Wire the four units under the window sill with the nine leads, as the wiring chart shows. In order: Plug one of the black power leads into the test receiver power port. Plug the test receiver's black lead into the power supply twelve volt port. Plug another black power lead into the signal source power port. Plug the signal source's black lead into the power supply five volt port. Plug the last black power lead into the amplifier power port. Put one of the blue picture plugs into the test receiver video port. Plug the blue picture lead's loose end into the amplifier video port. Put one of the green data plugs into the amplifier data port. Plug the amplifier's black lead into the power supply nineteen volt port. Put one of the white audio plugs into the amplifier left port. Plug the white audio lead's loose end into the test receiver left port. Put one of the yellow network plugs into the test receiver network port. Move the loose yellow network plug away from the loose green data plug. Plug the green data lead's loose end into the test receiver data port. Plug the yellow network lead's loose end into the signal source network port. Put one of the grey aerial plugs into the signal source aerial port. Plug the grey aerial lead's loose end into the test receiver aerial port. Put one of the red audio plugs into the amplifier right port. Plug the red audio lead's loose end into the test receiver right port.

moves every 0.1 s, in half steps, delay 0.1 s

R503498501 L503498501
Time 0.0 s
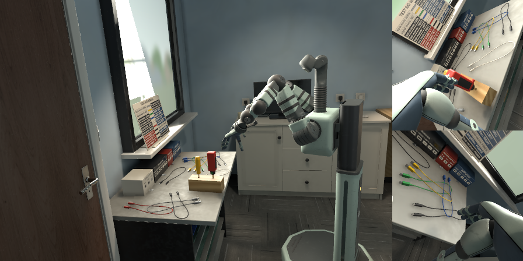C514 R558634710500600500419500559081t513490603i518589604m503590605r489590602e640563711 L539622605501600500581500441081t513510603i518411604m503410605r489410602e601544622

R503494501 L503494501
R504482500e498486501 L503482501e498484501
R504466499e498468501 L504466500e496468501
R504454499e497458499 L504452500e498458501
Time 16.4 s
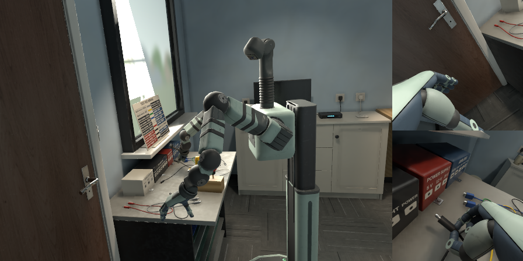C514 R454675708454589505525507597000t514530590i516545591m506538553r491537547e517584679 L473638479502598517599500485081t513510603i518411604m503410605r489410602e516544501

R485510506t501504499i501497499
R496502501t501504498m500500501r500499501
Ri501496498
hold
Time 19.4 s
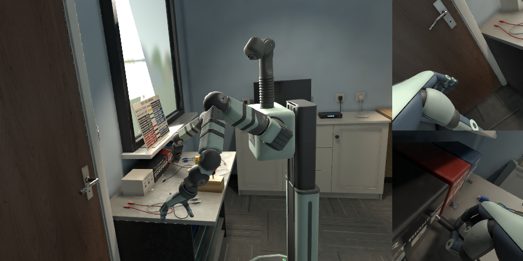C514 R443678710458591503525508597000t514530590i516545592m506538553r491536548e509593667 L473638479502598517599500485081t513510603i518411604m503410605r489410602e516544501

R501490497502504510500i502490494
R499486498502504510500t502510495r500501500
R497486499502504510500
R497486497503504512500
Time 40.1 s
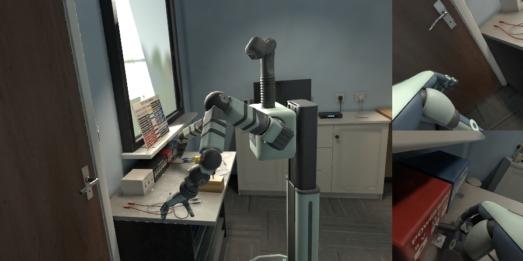C514 R446675732447584512532507594000t510533588i516547592m505538553r492536547e513598672 L474638479502598517599500485081t513510603i518411604m503410605r489410602e516544501

R480492488
R485494489
R489496489
R494496490
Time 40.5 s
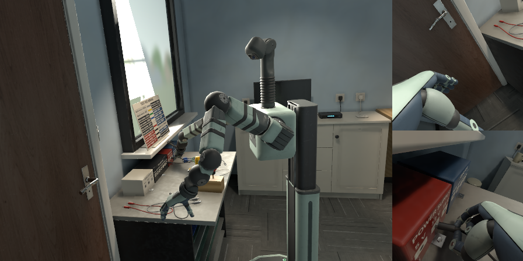C514 R446675731447584512532507595000t511533588i516547592m505538553r492536547e514596674 L473638479502598517599500485081t513510603i518411604m503410605r489410602e516544501

hold
hold
hold
R490496491501500504500
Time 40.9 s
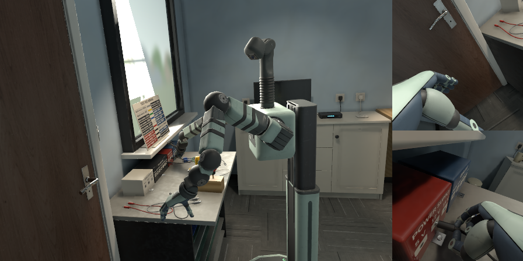C514 R447675731446584511531507595000t512533588i516547592m505538553r492536547e514595674 L473638479502598517599500485081t513510603i518411604m503410605r489410602e516544501

R490498491501504508500
R490500491502504510500
R491500493502504510500
R491500493502506510500
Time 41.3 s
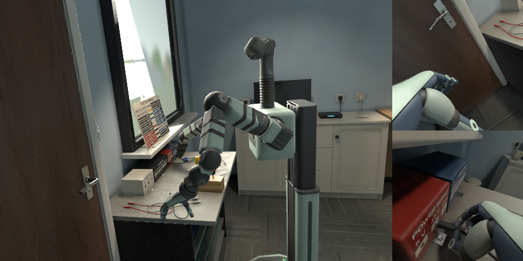C514 R446676731443581514534507594000t512533588i517547592m505538553r492536547e514596674 L473638479502598517599500485081t513510603i518411604m503410605r489410602e516544501

R490498491504506509500
R486496493
R483496494
R478492494
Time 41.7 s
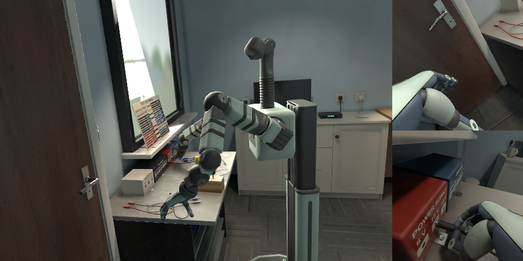C514 R446676730441579518538507592000t512533588i517547592m505538553r492536547e514598673 L473638479502598517599500485081t513510603i518411604m503410605r489410602e516544501

R475492493
R474492493
R475492493
R471492492
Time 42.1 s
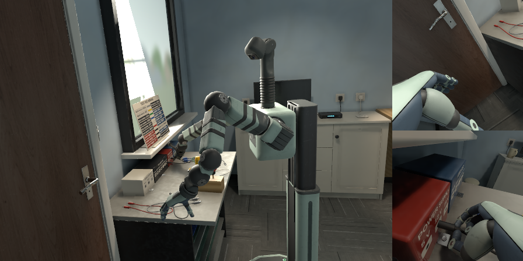C514 R445676730441579519538507592000t511533588i516547592m505538553r492536547e513600670 L474638479502598517599500485081t513510603i518411604m503410605r489410602e516544501

R467492492
hold
hold
hold
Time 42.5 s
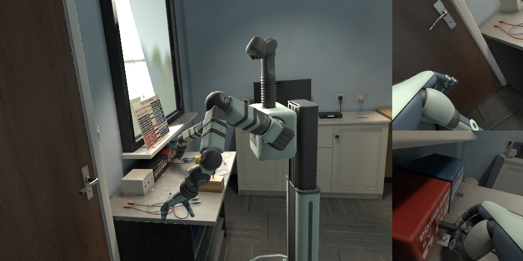C514 R445676731442579519539507592000t510534587i516547592m505538553r492536547e512603668 L474638479502598517599501485081t513510603i518411604m503410605r489410602e516544501

R484494493
R497496493t505506499
R497498493t505503500i501492496m500499502r500500501
Rt503495502i500501499m500498506r500498505
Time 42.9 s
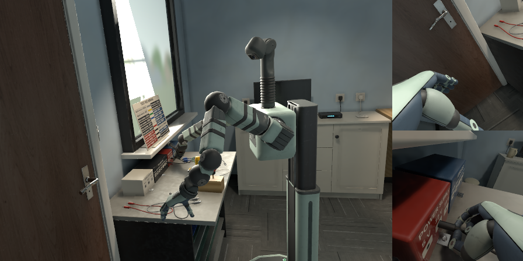C514 R445676730440578519538507592000t512534587i516547592m505538553r492536547e513599672 L473638479502598517599500485081t513510603i518411604m503410605r489410602e516544501

Rt503491504i499507500m500500506r500498507
Rt503490504i499508500m500499507r500500506
Rt503489504i498507500m500500505r500500505
R499498498t500496501i498504500r500500504
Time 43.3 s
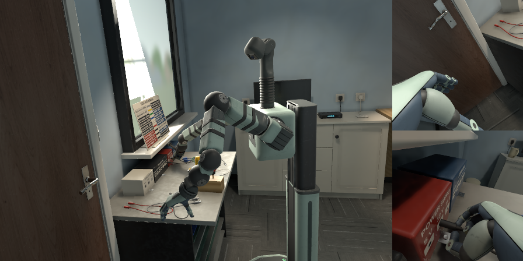C514 R444676730440578518537507593007t515526591i515555592m506537560r492535554e513598672 L473638479502598517599500485081t513510603i518411604m503410605r489410602e516544501

Rm500500503r500499503
Rt500501499i500499500
Ri500498500m499500502
R504496499
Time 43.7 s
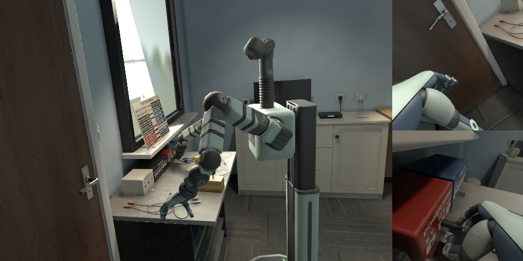C514 R444676729440578518537507593010t514524591i514556592m506536563r492534557e513598672 L473638479502598517599500485081t513510603i518411604m503410605r489410602e516544501

R512490497r500500499
R522482496
R532478494i500499500m500501499
R536474492r500500499
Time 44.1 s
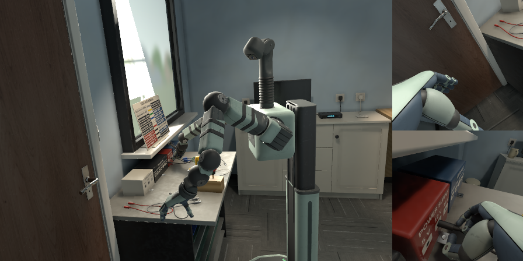C514 R447673729440578518537507593009t515524590i514556592m505536564r492534556e516591678 L473638479503598517599500485081t513510603i518411604m503410605r489410602e516544501

R544468491e536462542
R554462489
R564458487
R564460487
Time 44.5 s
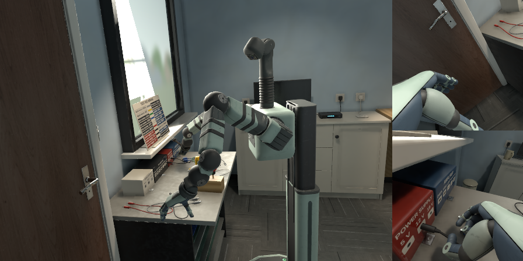C514 R455667727440578518537507593009t515524590i514555592m505537562r492534556e524584686 L473638479503598517599500485081t513510603i518411604m503410605r489410602e516544501

R554466489
R538474493
R519486494
R507496497
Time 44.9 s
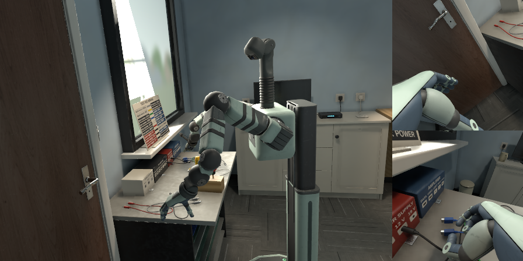C514 R467660725440578518537507593009t515524590i514555592m505537562r492534556e536578694 L473638479502598517599500485081t513510603i518411604m503410605r489410602e516544501

hold
hold
hold
hold
hold
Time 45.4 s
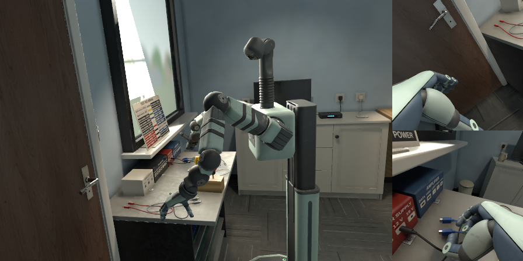C514 R468660725440578518537507593009t515524590i514555592m505537562r492534556e536578694 L473638479502598517599500485081t513510603i518411604m503410605r489410602e516544501

R501498502
hold
hold
hold
B500497497
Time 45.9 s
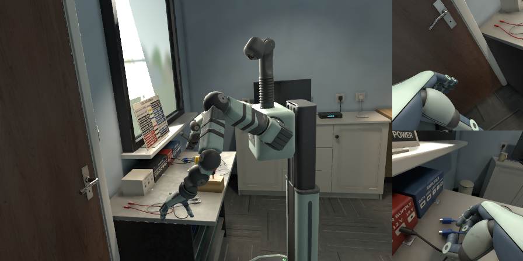C514 R467660725440578518537507593009t515524590i514555592m505537562r492534556e536578694 L473638479502598517599500485081t513510603i518411604m503410605r489410602e516544501

B498486486
B496472472
B494460461
R506508515 B493453453
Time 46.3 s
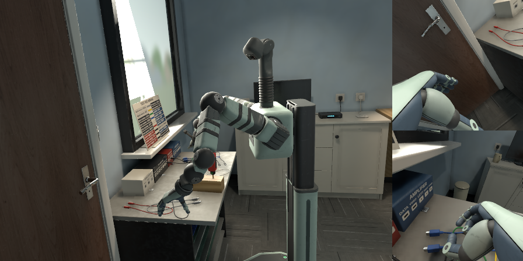C514 R477659739441578522542507590009t515524590i514555592m505537562r492534556e542578702 L468639493504598518598500479081t513510603i518411604m503410605r489410602e513544511

B492449448
B492450450
B493457457
B495469468
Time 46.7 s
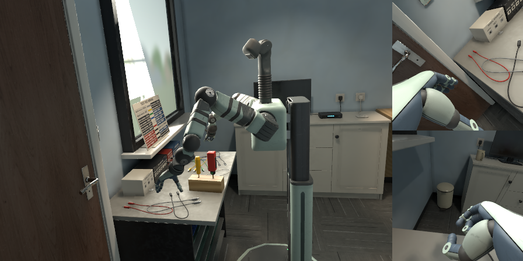C514 R507661778445578529555508583009t515524590i514555592m505537562r492534556e565578730 L461638537506599516594500465081t513510603i518411604m503410605r489410602e508544545

B497482481
B500491491
B502488488
B504476475
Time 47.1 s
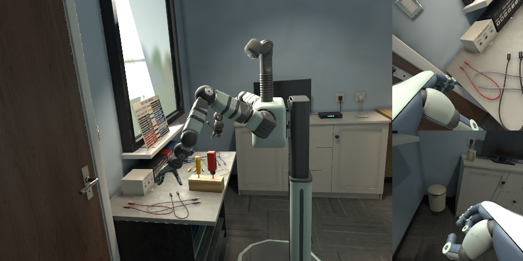C514 R519659789446578533560507580009t515524590i514555592m505537562r492534556e577578741 L460638550507598516591500460081t513510603i518411604m503410605r489410602e507545559

B504462461
B505453453
B505449449
B505450451
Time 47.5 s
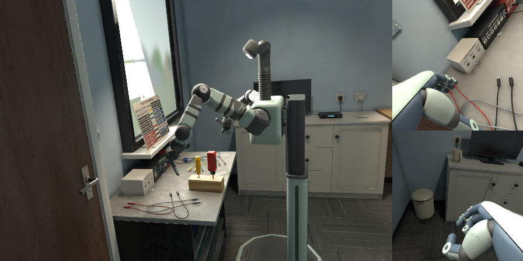C514 R548661820452578540571508570009t515524590i514555592m505537562r492534556e599578763 L456638593509599514585500447081t513510603i518411604m503410605r489410602e504544595

B505456456
B504467467
B502481480
hold
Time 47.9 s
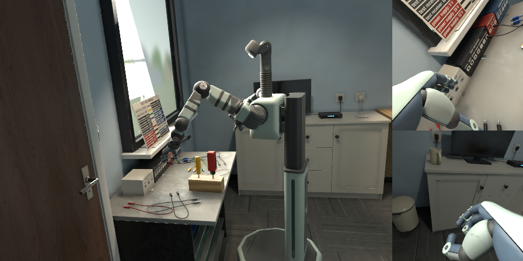C514 R571661838456578544577508563009t515524590i514555592m505537562r492534556e615578776 L456638621510599513579500439081t513510603i518411604m503410605r489410602e504544617

hold
hold
hold
hold
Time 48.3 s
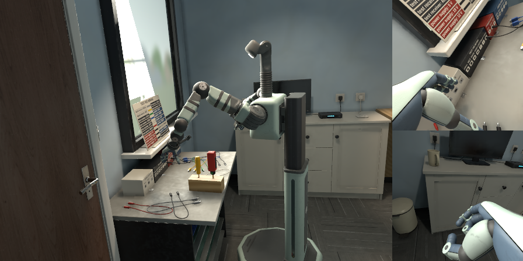C514 R571659837456578545577507563009t515524590i514555592m505537562r492534556e617578777 L456639620511598514579500438081t513510603i518411604m503410605r489410602e504544619

hold
hold
hold
hold
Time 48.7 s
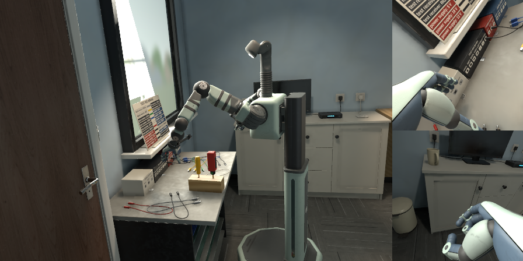C514 R572660839456578545578508563009t515524590i514555592m505537562r492534556e617578777 L456638622511598514579500438081t513510603i518411604m503410605r489410602e504544620

hold
hold
Li499500500m500511500r500504501
Li497500500m500533492r500524499
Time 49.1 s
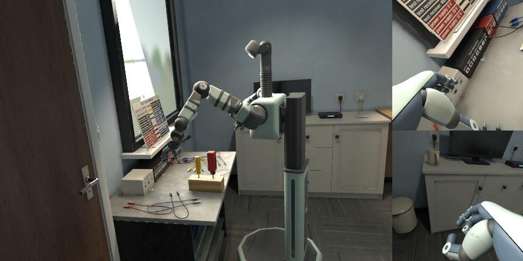C514 R572660838456578545578507563009t515524590i514555592m505537562r492534556e617578777 L456638622511598514579500438081t513510603i518411604m503413605r489411602e504544620

Li496500500m501548473r501551481
Li496500500m502540461r502550460
Lm502520466r503530456
hold
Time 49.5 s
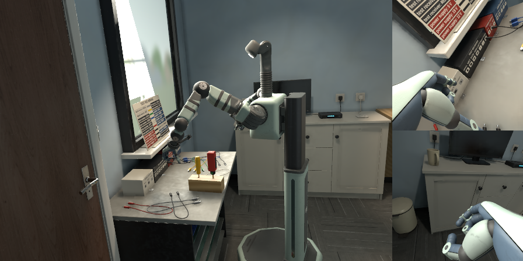C514 R572660838456578545578507563009t515524590i514555592m505537562r492534556e617578777 L456638621511598514579500438061t513510603i513411604m505461574r491464575e504544620

hold
Lr500500496
R505488496499494498500 L500500496501492497500t500498501i500503501
R513466490496476495500 L499504487506474493500t500494501i500506501
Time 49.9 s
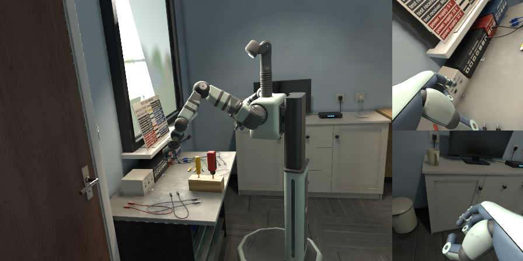C514 R572660838456578544577507563009t515524590i514555592m505537562r492534556e617578777 L456638621511598514579500439060t513511603i513412604m505463563r492467556e504544620

R518450480494458491500 L497512477513456488500t500492500i500509496
R512446465494442490500 L497528465516444485500t500489496i500510492
R497448456492432486500 L496548457519438484500t500490494i500508489
R483454451496430484500 L491562452523436487500i500506488
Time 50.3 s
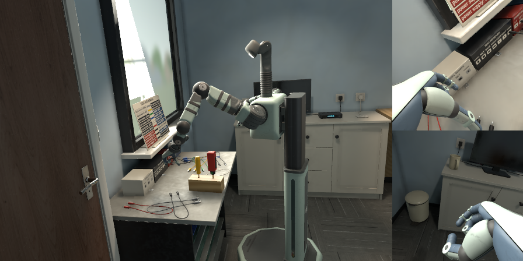C514 R574650832450583524551507586009t515524590i514555592m505537562r492534556e639581774 L455643616513595527595495470044t512501603i513426601m505463563r492467555e504545617

R474460450498430484500 L488576449522434491500i500508493
R468468448500430483500 L490588448521438494500i501509496
R466472447501430482500 L493592451520448496500t499505490i501510499e471574460
R465474445504430483500 L496590458513466499500t499501488i501511500
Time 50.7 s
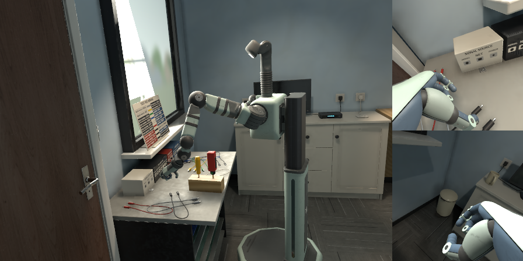C514 R567642819457590494494504600009t515524590i514555592m505537562r492534556e651593768 L452663605500587549597488520031t513494600i514437591m505463563r492467555e496559605

R462476444505430485500 L497578471504484500500t499496491i500505500
R460480443507430486500 L500560483503494501500t500492494i501505500
R457482442510430487500 L501542491t501490497
R457486440511430489500 L501520497t501490499
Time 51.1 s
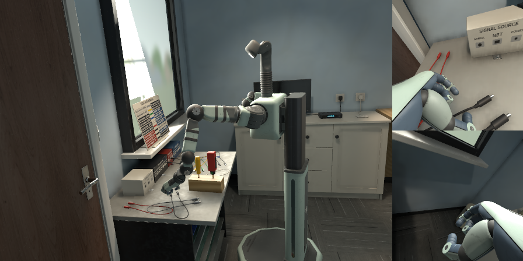C514 R558637806475595481444502583009t515524590i514555592m505537562r492534556e648588770 L451677601496586552595488527021t513487591i515444591m505463563r492467555e493572600

R457488440511430489500 Lt501490499i500501500
R455492441513430490500 Lt500496499i500505498m500500499
R458498444513438495500 Lt500502500i499500500
R465504450510452498500 Lt500501500i500499500
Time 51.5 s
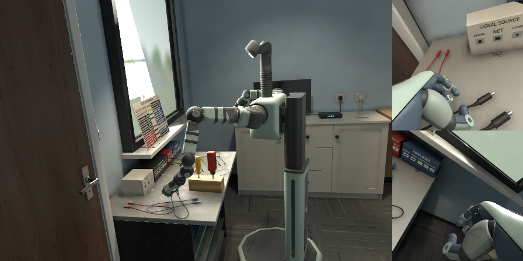C514 R549636793492598482410501544009t515524590i514555592m505537562r492534556e640579773 L451678601496586551595488527012t514480590i515447591m506463562r492467555e493573600

R475506465506470500500 Lt501497500
R489504483502486499500
R500500496500496500500 Lt501496499i501505499
Lt501488495i502513494m500500498r500499498
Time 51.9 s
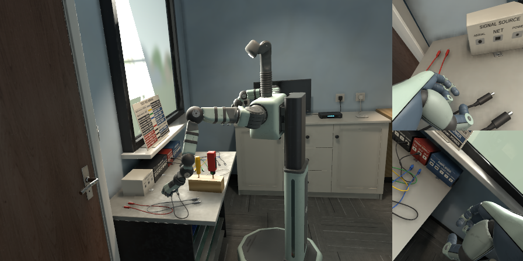C514 R545637789495599484405500531009t515524590i514555592m505537562r492534556e637576774 L451678601496586551595488527010t515477590i515445591m506463562r492467555e493573600

Lt500499500i500500501m500500501r500499500
Li499495502m500500501r500500501
hold
L502506510
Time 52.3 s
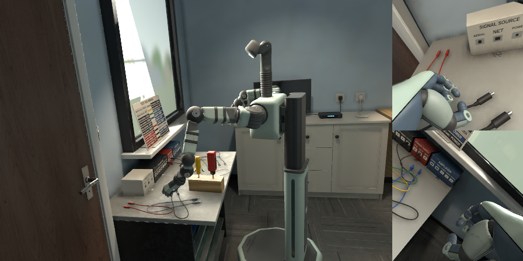C514 R545637789495599484405500531009t515524590i514555592m505537562r492534556e637576774 L451678601496586551595488527006t515474590i515447591m506463562r492466555e493573600

L503514525t500501501
L503518525
L501520519
L501520513498500501500
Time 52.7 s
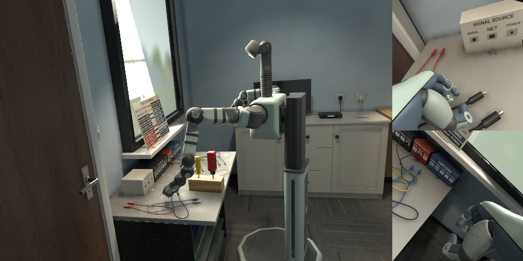C514 R545637789495599484405500531009t515524590i514555592m505537562r492534556e637576774 L452682606496586551595488527009t515476591i515445592m506463562r492466556e493575603

L499520507
L501514502
hold
L502500499
